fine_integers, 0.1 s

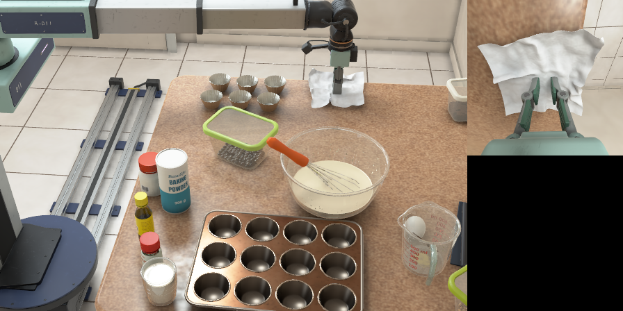R 1002 143 916, 0 0 -100, -1 100 0, 21. Base. Camera 933 -1505 1988, -11 77 -63, 99 12 -3
100234,14267,91635,-119,31403,48,2053,0,0,0

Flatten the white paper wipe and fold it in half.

100210,15979,91477,76,31404,1663,3647,1,-1,1
